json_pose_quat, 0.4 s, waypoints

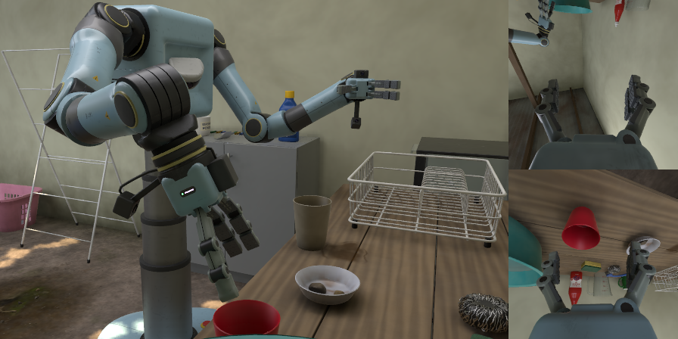R 567 -616 117, 40 14 -90, -32 95 0, 104. L 619 -35 323, 34 -94 -1, 94 34 0, 104. Camera 774 -1041 348, -40 89 -21, 91 41 0
{"right": {"position": [0.567, -0.616, 0.117], "rotation": [0.215, -0.156, 0.963, 0.037], "gripper": 0.104}, "left": {"position": [0.619, -0.035, 0.323], "rotation": [0.577, 0.406, 0.582, -0.404], "gripper": 0.104}}

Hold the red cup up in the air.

{"right": {"position": [0.572, -0.635, 0.116], "rotation": [0.215, -0.152, 0.964, 0.036]}, "left": {"position": [0.618, -0.035, 0.323], "rotation": [0.577, 0.406, 0.582, -0.405]}}
